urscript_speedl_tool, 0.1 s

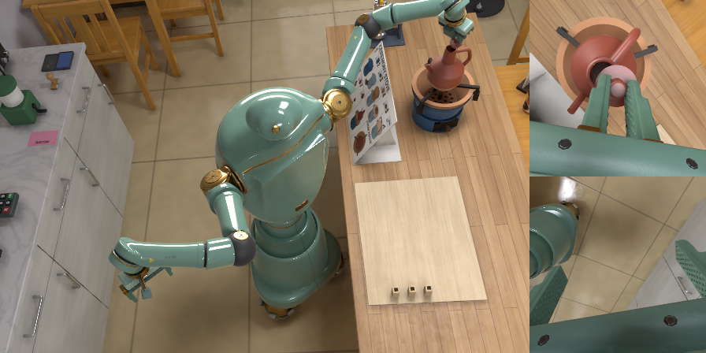R -492 1389 554, 0 100 0, -78 0 -62, 110. L 520 1378 1418, 26 94 22, 64 0 -77, 16. Base. Camera 1821, -10 84 54, 99 12 0

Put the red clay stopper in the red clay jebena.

speedl(in_tool([0.000, 0.000, 0.000, 0.00, 0.00, 0.00]), a=5) # right
rq_move(0) # right
speedl(in_tool([-0.003, -0.064, 0.063, -0.08, 0.01, -0.03]), a=5) # left
rq_move(254) # left
set_base([0.000, 0.000, 0.00])
